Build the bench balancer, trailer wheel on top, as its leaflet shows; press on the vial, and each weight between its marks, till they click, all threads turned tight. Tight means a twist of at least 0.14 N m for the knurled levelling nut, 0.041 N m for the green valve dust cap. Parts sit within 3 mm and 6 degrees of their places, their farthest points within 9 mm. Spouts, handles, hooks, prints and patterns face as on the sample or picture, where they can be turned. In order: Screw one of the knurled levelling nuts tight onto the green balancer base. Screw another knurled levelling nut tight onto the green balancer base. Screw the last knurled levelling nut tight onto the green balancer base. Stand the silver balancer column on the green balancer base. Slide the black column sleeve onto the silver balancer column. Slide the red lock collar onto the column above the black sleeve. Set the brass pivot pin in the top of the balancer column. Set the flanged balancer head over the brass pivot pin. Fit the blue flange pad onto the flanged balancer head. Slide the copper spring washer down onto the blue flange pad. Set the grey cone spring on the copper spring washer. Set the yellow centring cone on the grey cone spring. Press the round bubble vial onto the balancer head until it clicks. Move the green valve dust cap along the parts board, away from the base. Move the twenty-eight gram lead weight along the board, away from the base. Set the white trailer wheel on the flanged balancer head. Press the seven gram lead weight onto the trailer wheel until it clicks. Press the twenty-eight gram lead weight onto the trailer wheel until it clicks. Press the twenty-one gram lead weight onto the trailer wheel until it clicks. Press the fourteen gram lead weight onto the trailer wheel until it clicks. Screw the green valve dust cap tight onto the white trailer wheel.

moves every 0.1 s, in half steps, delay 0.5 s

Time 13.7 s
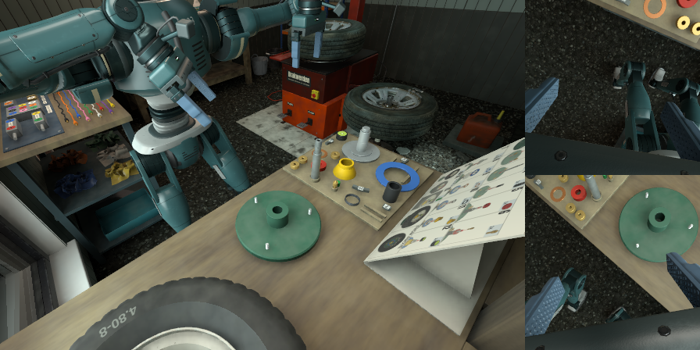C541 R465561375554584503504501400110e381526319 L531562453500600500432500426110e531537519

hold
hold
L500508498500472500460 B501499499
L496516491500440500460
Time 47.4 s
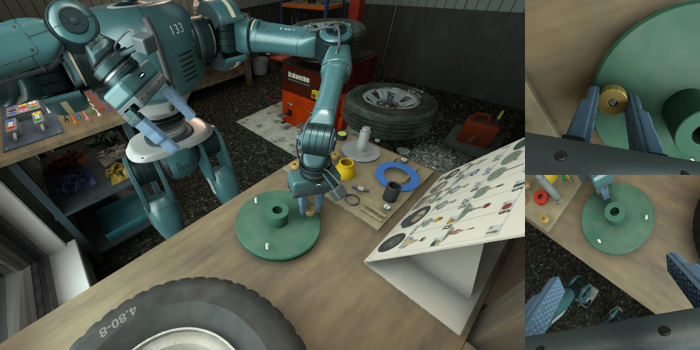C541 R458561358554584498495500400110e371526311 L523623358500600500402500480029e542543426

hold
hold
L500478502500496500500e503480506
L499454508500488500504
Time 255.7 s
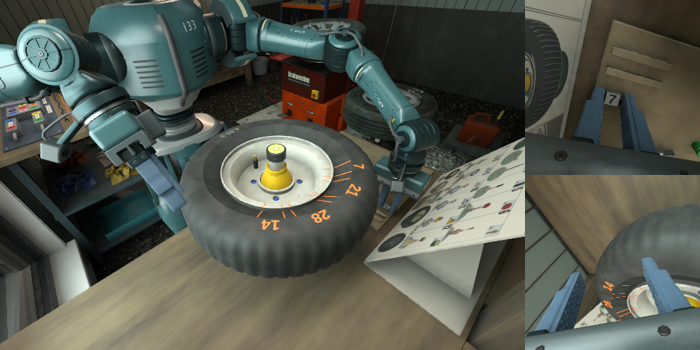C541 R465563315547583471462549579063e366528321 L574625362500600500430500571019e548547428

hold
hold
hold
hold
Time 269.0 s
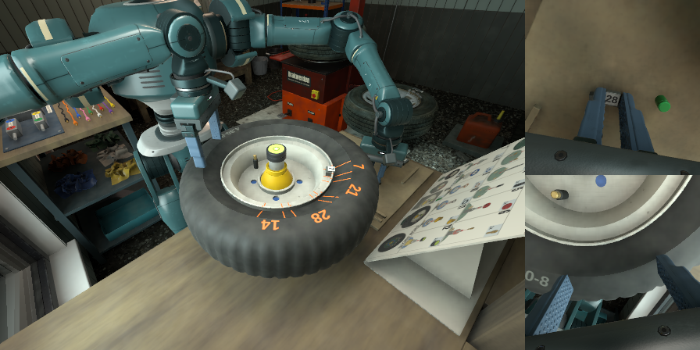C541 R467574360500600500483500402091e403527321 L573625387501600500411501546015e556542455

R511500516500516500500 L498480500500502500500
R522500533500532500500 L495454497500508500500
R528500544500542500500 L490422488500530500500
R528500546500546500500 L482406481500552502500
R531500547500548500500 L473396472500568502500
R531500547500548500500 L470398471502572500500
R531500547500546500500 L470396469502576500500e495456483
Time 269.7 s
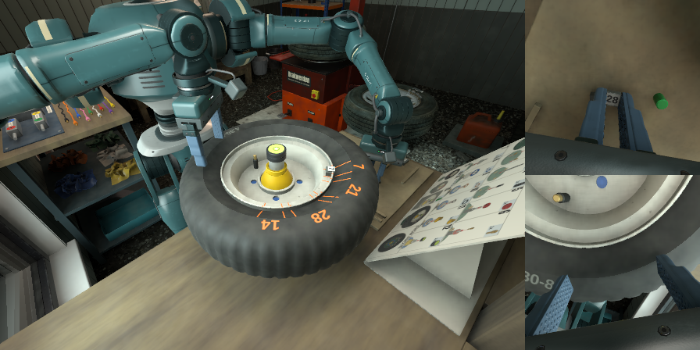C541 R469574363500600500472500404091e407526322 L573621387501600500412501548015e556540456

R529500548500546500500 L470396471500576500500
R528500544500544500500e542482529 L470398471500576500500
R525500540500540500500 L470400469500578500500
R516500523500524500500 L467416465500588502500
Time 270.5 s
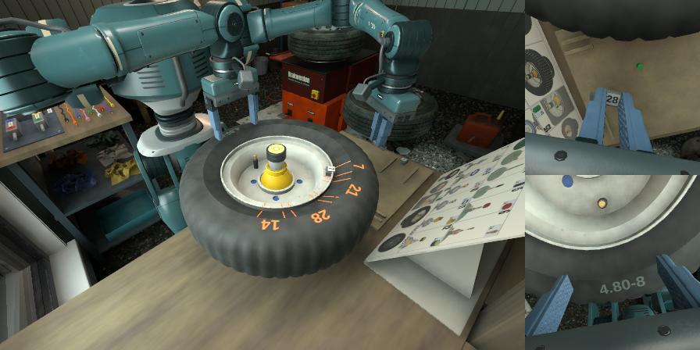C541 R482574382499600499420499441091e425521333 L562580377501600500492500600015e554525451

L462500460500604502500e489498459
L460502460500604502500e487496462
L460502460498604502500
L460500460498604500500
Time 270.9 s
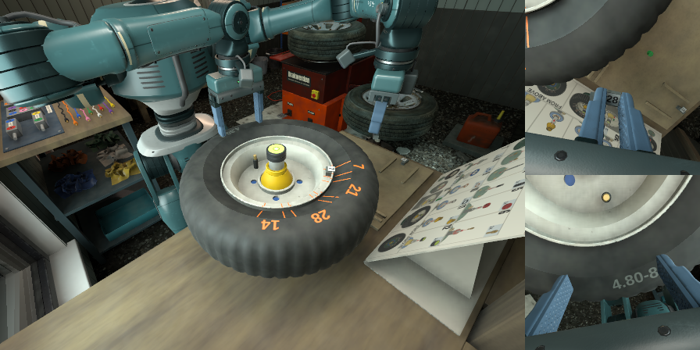C541 R482574383500600499417499444091e426520333 L554570369500600500560500580015e552522443

L460500460498604500500
L460500460500606500500
L460500460500604500500
L460500460500604500500
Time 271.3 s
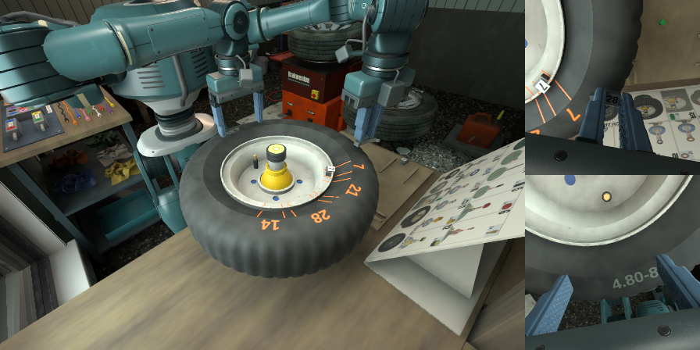C541 R482574383500600499417499444091e426521333 L545570360500600501598500518015e550522435

L460500460500604500500
L462500460500604500500
L460500460498606500500
L460500460498604502500e473498460
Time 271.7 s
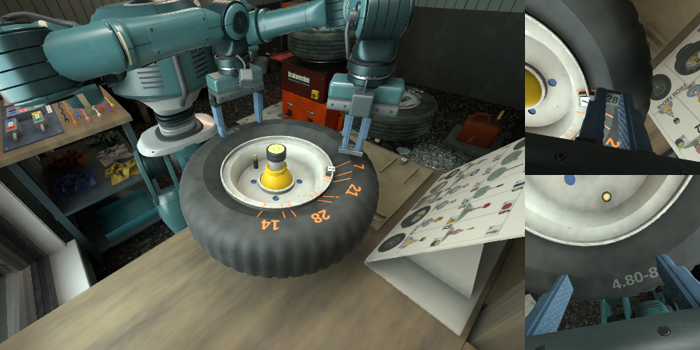C541 R482574383500600499417499444091e426521333 L537570352500600501584500446015e546523426

L460502460500606500500
L460500460500604500500
L460500460500604500500
L460502460500604500500
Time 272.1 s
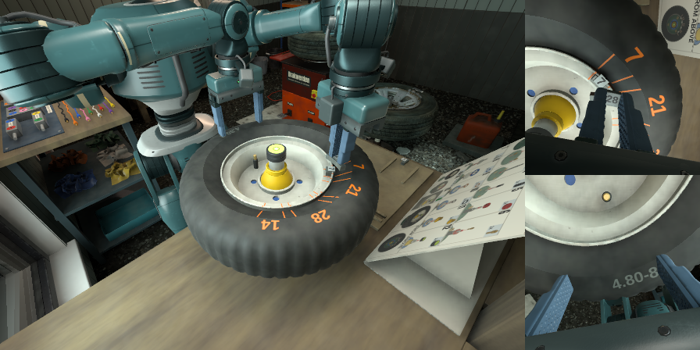C541 R482574383500600499417499444091e426521333 L529570344501600500525500403015e541525417

L463504462498602500500
L468514467498584500500
L478524478500560500500
L488520488500534500500
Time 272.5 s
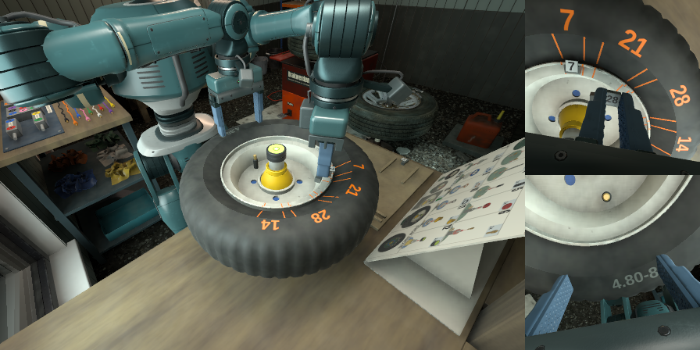C541 R482574383500600499417499444091e426521333 L521570336501600500452501412015e534525409

hold
hold
hold
R500504500 L498512502
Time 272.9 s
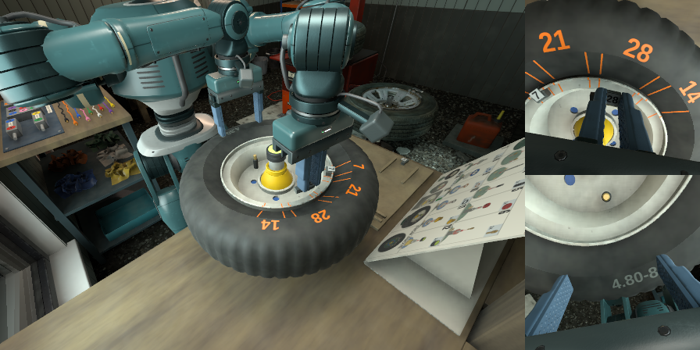C541 R482574383500600499417499444091e426521333 L514573329501600500411500455015e528527402

R500508500 L499522504
R500510500 L498524502
R500510500 L500518500
R500512500500502500500 L500514500
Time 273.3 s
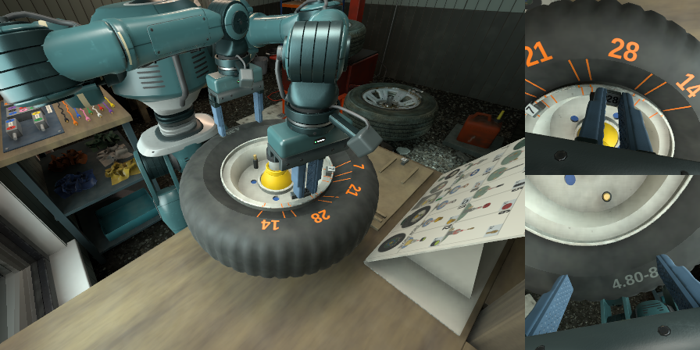C541 R482574383500600499417499444091e426521333 L513574328501600500408500460015e528528402

R500510500 L500510500
R500506500
hold
hold
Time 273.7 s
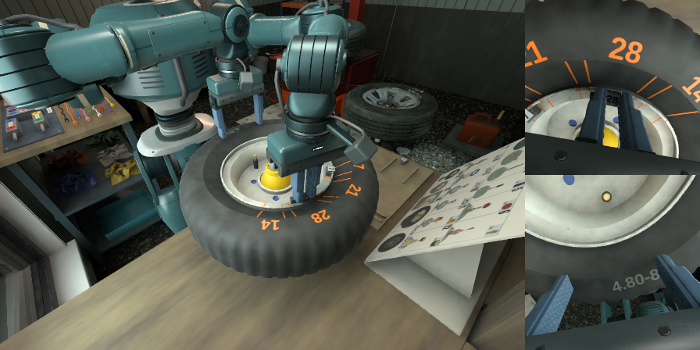C541 R482575383500600499417499444091e426521333 L513578329501600500408500460015e529529402

hold
R500506500 L500510500
R500514500 L500520500
R500518500 L500528502
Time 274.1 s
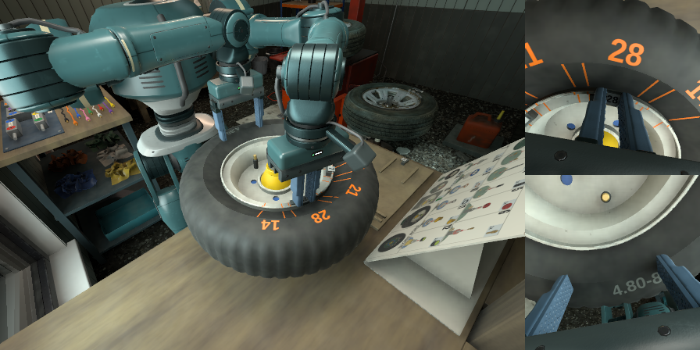C541 R482577383500600499417499444091e427522333 L513579329501600500408500460015e529530402

R500524498 L500538500502500502500
R502530498 L502548500
R502534498 L502554502
R502536498 L504556501
R501532496
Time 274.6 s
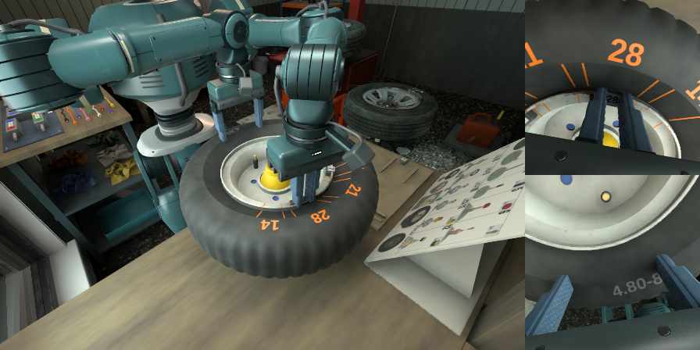C541 R482578383500600499417500444091e427522333 L513579329501600499408500460015e529530402

R501524496 L504546501
R501514496 L504536501
R501506496 L504524501
R500498498 L504512501
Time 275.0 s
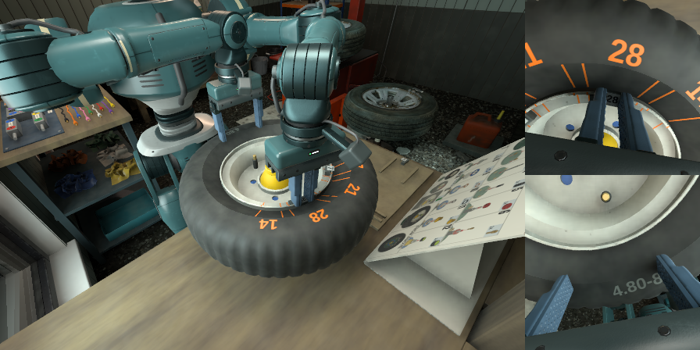C541 R482578384501600499416500445091e427523333 L513579329502600498408501460015e529531402

R500498498 L502502502
L500494502
hold
hold
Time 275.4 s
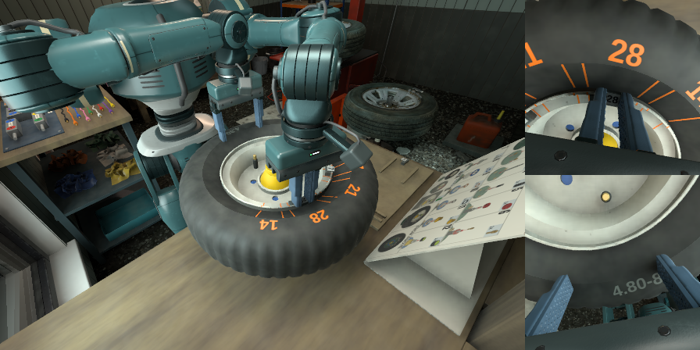C541 R482577383500600499417500445091e426523333 L513580328501600499408500460015e529531402

hold
hold
L500496500500500500510
L500496500500500500508
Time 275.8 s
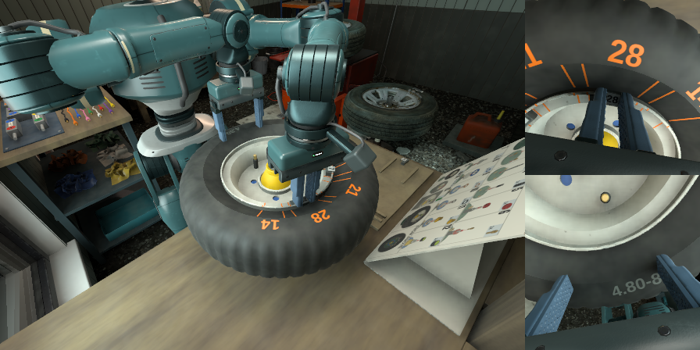C541 R482577383500600499417499444091e427523333 L513579329500600500408500460015e528530402

hold
hold
hold
hold
hold
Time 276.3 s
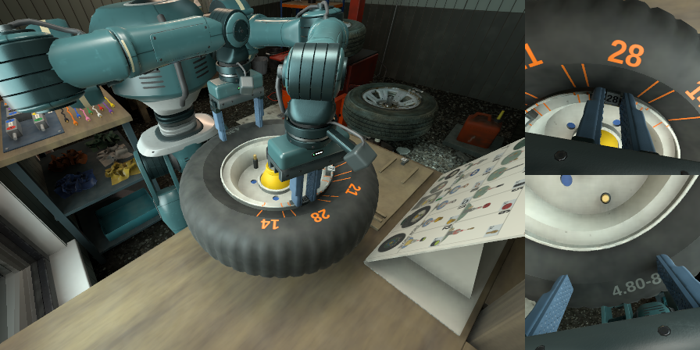C541 R482577383500600499417499444091e427522333 L513579329500600500409500460023e528530402

L500502500
L500504500
hold
hold
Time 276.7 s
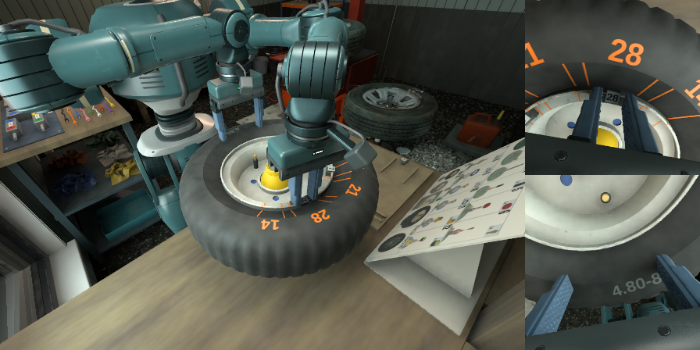C541 R482577383500600499417499444091e427522333 L513579329500600500408500460023e528530402

hold
R500488500 L501478504
R500476500 L505456515
R500480500 L516454546500498500500
L528472578500494500500
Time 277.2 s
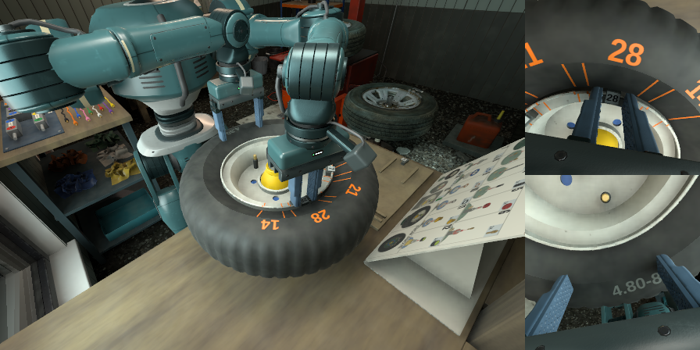C541 R482577383500600499417499444091e427522333 L513579329500600500408500460023e528530402

L538488599500492500500
L539498607500492500500
L538502609500492500500e560496599
L538504609502490500500
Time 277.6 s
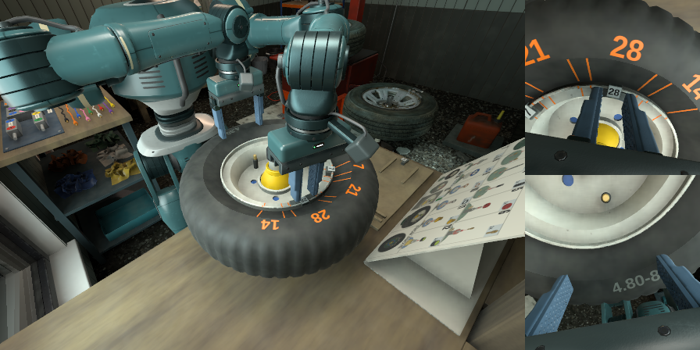C541 R482575383500600499417499444091e426521333 L513575330500600500408500460023e529528403

L538504609502490502500
L538504611502492502500
L538502609500492500500
L538502611500492500500
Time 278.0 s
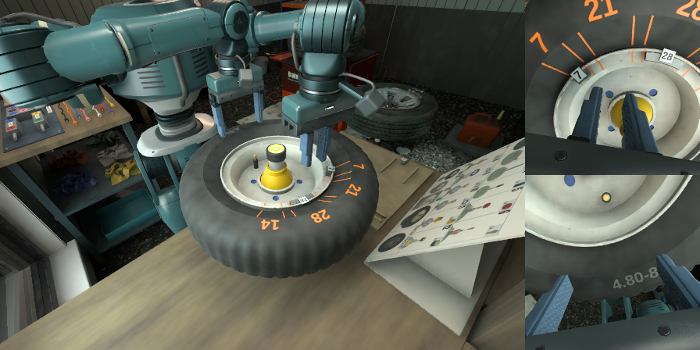C541 R482574383500600499417499444091e426521333 L521571351501600500411500455023e546526425

L540504609502492500500
L540508609502492502500
L537522605502492502500
L534540600502492500500
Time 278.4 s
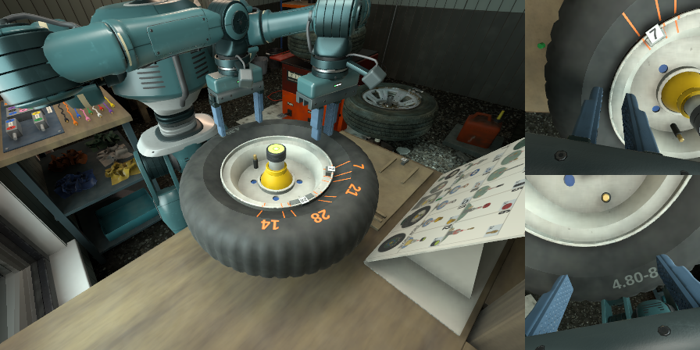C541 R482574383500600499417499444091e426521333 L529572374501600500414500449023e554528447

L532560590502492500500
L529572580500494500500
L528580576500494500500
L528580576500494500500
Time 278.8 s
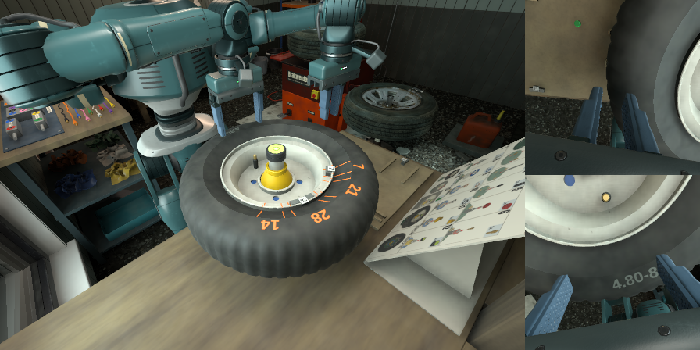C541 R482574383500600499417499444091e426521333 L537573396500600500417500444023e555532471

L528582578502494500500
L526580577500494500500
L526578577500494500500
L525576573500494500500
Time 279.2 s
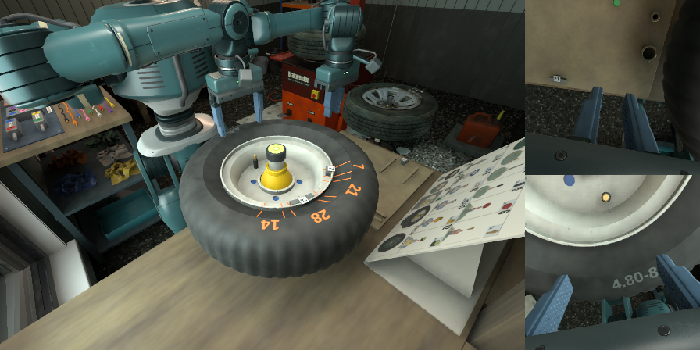C541 R482574383500600499417499444091e426521333 L543584413500600500420500441023e551537487

L521564561
Re500498500 L516546546500496498500e478502526
L510524525
hold
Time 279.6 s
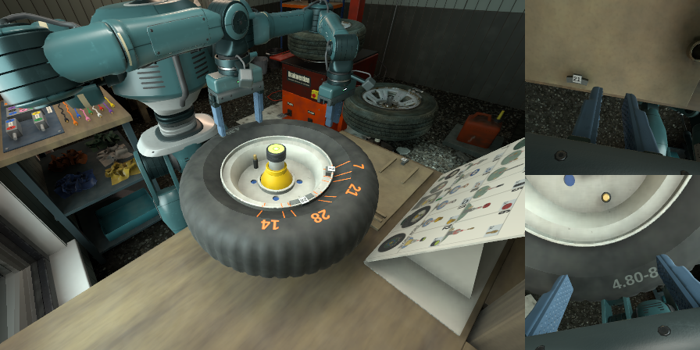C541 R482574383500600499417499444091e426521333 L550603430500600500423500437023e541539506

L500502500
hold
hold
hold
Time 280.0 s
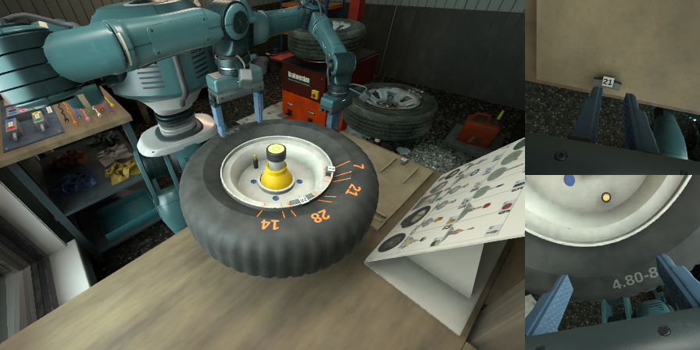C541 R482574383500600499417499444091e426521333 L553615441500600500424500435023e537539512

hold
L500498498
hold
hold
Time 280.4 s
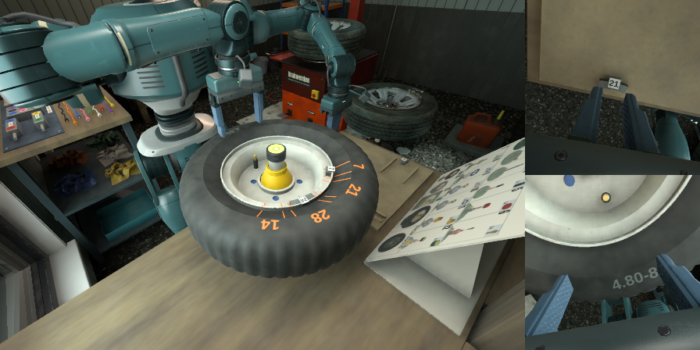C541 R482574383500600499417499444091e426521333 L554616442501600500425500434023e536539512

hold
L500518500
L500534500
L500542500500502502500
L500540500
L498532500
L498522500
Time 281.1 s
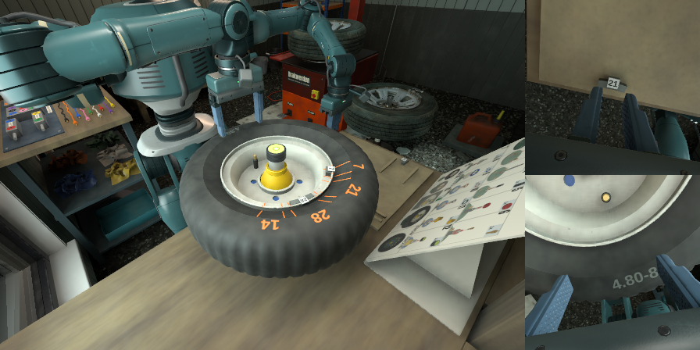C541 R482574383500600499417499444091e426521333 L554616442501600500425500434023e537539512

L500510500
hold
L502500500500500500487
hold
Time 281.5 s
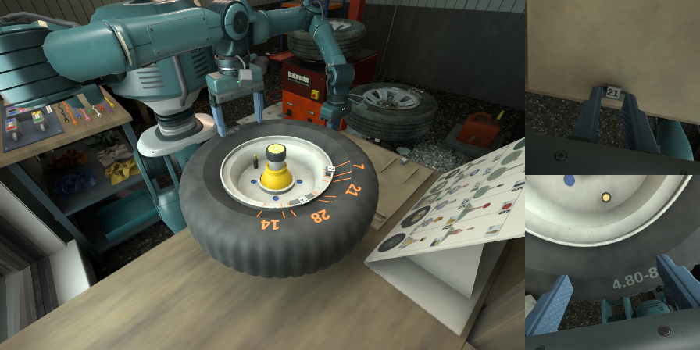C541 R482574383500600499417499444091e426521333 L554624442500600500424500435023e539539509

hold
hold
hold
hold
